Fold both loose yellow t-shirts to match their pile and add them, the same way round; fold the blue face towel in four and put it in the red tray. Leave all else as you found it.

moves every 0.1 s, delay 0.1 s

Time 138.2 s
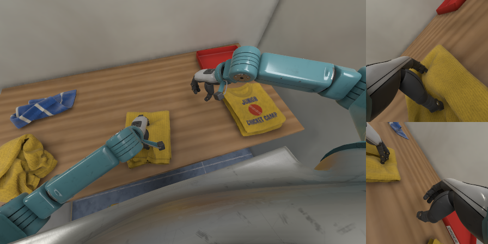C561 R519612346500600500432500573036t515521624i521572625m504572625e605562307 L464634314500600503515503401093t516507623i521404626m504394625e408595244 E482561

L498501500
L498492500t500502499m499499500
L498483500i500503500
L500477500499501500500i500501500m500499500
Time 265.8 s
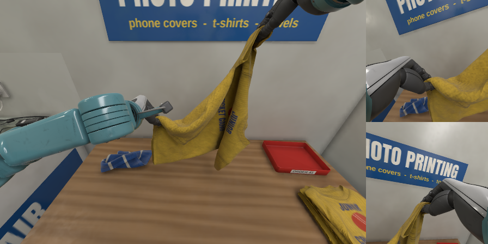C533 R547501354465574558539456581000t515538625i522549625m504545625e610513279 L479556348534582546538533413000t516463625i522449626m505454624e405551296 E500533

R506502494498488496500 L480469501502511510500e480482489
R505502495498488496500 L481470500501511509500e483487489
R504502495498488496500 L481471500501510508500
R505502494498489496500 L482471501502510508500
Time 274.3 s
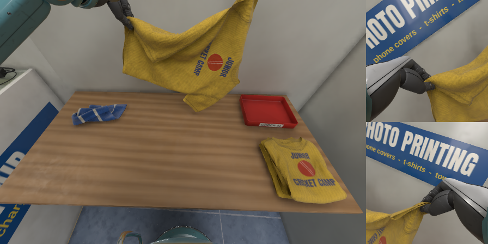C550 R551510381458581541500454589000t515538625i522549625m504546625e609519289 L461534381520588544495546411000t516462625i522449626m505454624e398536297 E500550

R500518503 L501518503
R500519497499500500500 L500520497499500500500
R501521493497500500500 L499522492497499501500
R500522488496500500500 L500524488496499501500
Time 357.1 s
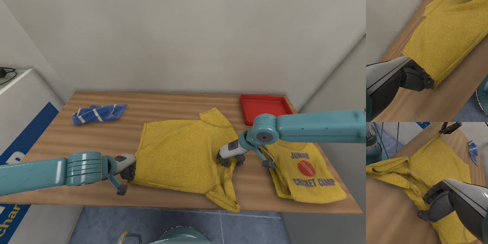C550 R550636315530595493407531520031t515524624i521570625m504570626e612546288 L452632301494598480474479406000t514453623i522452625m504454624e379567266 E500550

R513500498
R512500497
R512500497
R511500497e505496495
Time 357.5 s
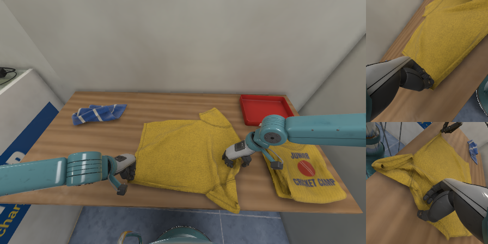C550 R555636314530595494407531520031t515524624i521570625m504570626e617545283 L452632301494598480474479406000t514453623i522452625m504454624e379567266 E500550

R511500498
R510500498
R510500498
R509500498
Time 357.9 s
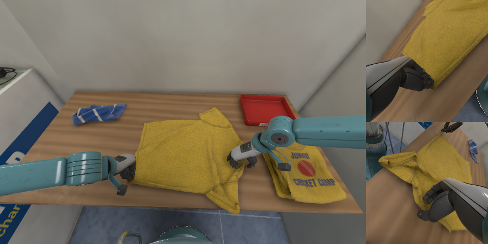C550 R560636313530595494407530520031t515524624i521570625m504570626e619544281 L452632301494598480474479406000t514453623i522452625m504454624e379567266 E500550

R508500498
hold
hold
R500500500
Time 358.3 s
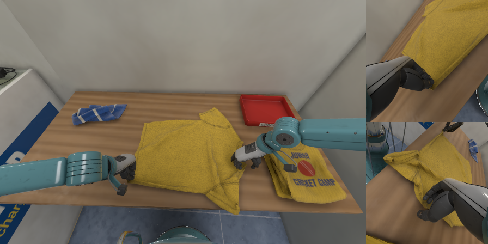C550 R563636312530595493407531520031t515524624i521570625m504570626e620544279 L452632301494598480474479406000t514453623i522452625m504454624e379567266 E500550

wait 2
R501503500
R501505500
R502504500
R503502500
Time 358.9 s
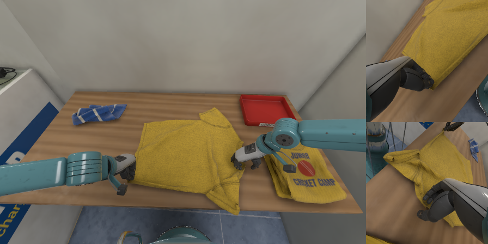C550 R563637312530595494407531520031t515524624i521570625m504570626e620544279 L452632301494598480474479406000t514453623i522452625m504454624e379567266 E500550

R506502501
R508502501
R510501501m500501500
R511501501
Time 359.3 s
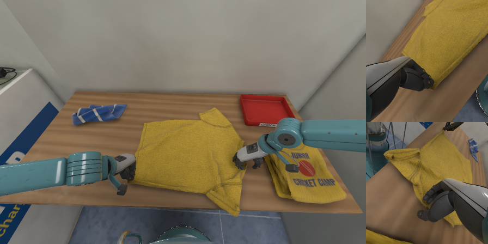C550 R566637313530595494407530520031t515524624i521570625m504570625e621544278 L452632301494598480474479406000t514453623i522452625m504454624e379567266 E500550

R511502501i501500500
R510502501
R507501501
hold
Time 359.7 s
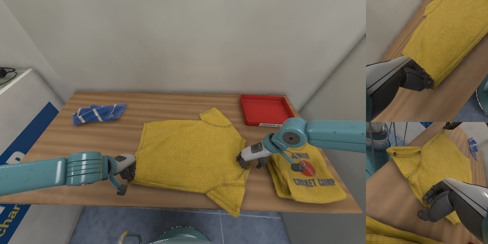C550 R569637313530595494407530520031t515524624i522569625m504570625e623544276 L452632301494598480474479406000t514453623i522452625m504454624e379567266 E500550

hold
hold
R501493500i499501501
R501485500
R500483500500504500500
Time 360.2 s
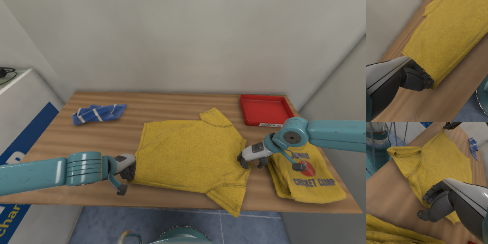C550 R570635313530595493407531520032t515524624i521570626m504570625e624543275 L452632301494598480474479406000t514453623i522452625m504454624e379567266 E500550

R498485499501507501500i500499500
R497487497501511502500i500499499
R494489495501515502500e506494491
R490490491501517502500e506495491
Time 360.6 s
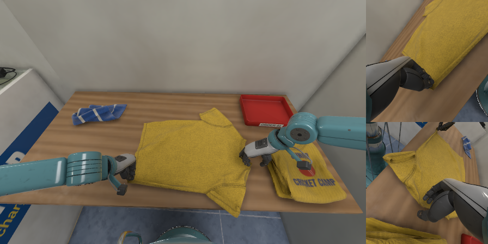C550 R569629312527596491410529532031t515524624i521569625m504570625e626541271 L452632301494598480474479406000t514453623i522452625m504454624e379567266 E500550

R487491489502518503500e506498490
R486492488502519504500
R486493487501519504500
R486495487501519503500
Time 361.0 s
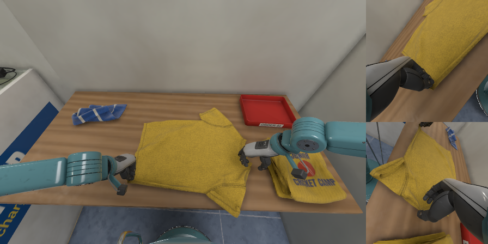C550 R563625308520597487420524555031t515524624i521570625m504570625e628541267 L452632301494598480474479406000t514453623i522452625m504454624e379567266 E500550

R487498488502519502500
R489499490502520502500
R491500490502520502500
R492501491502519502500
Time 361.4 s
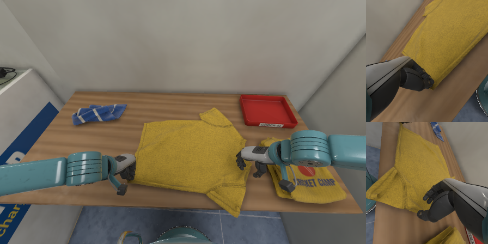C550 R558624303513598485438520576031t515524624i521570625m504570625e629544265 L452632301494598480474479406000t514453623i522452625m504454624e379567266 E500550

R492501492502518501500
R493501493501518501500
R493501493501517501500
R494501493502516501500
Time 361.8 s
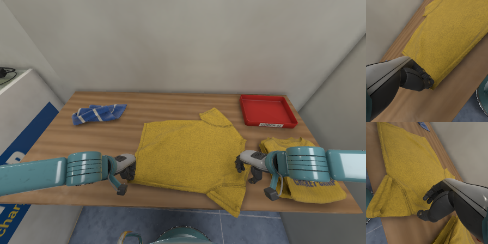C550 R554625299507599485460517590031t515524624i521570625m504570625e627548267 L452632301494598480474479406000t514453623i522452625m504454624e379567266 E500550

R495501494502515501500
R495502495501513501500e494507508
R496503496501511501500e494506508
R498502498501506500500
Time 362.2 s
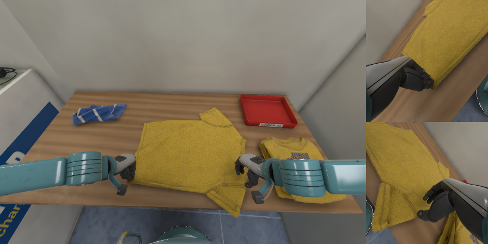C550 R552626297503599486479514597031t515524624i521570625m504570625e625552270 L452632301494598480474479406000t514453623i522452625m504454624e379567266 E500550

hold
hold
R498502497498504500500i500501500
R496505495495507500500t500501500i500500501m500499500
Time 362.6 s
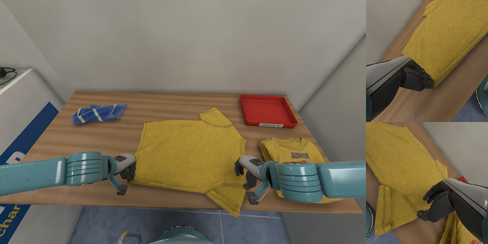C550 R552626297502599486483514598031t515524624i521570625m504570625e624553270 L452632301494598480474479406000t514453623i522452625m504454624e379567266 E500550

R495507494494509499500
R495508494494510499500i500499500
R496509491496511499500
R496509490498511500500
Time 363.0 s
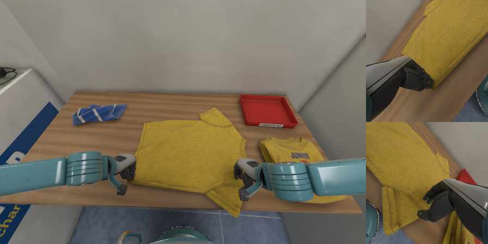C550 R549629294501598478497522598030t515524624i521569626m504569625e620557275 L452632301494598480474479406000t514453623i522452625m504454624e379567266 E500550

R496509488501511500500
R497509487503511500500
R497509487504510500500
R498509490504509499500
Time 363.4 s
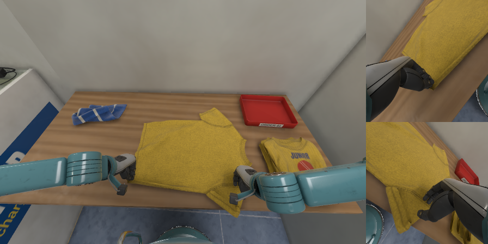C550 R548633289497598480513520597030t515524624i521569625m504569625e617564275 L452632301494598480474479406000t514453623i522452625m504454624e379567266 E500550

R498511492507506498500
R499511494510503498500e489517501
R499510495512501498500e490516500
R499509496511500498500
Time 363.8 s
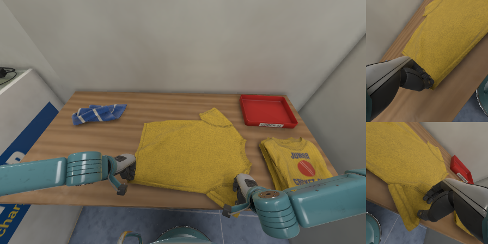C550 R547637286498600492521508597030t515524624i521569625m504569625e613571275 L452632301494598480474479406000t514453623i522452625m504454624e379567266 E500550

R499506497506500498500
R500503499502500499500
Rt500499500
hold
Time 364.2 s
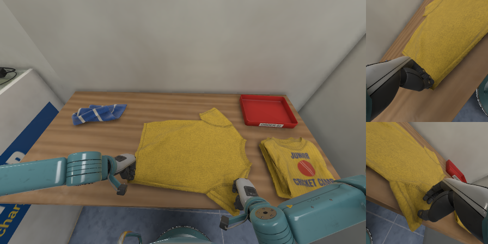C550 R547638285500600500521500598029t515525624i521569625m504569625e612574275 L452632301494598480474479406000t514453623i522452625m504454624e379567266 E500550

Rt500502500i500497500m500497500
R501502501t500504500i500495500m500495500
R501502503i500495500m500495500
R501502504t500504500i500495500m500495500
R501502503t501504500i500495500m500495500
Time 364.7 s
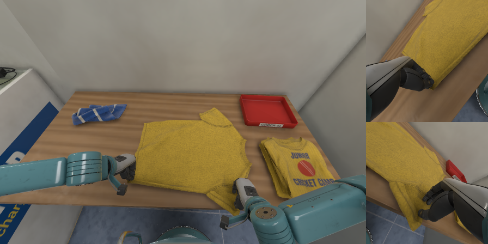C550 R547638286500600500521500598022t515527624i521564625m504564625e612573275 L452632301494598480474479406000t514453623i522452625m504454624e379567266 E500550

R502502503t501504500i500495500m500495500
R502502504t501504500i500494500m500495500
R502502504t500505500i500494500m500495500
R501502504t500505500i500494500m500495500
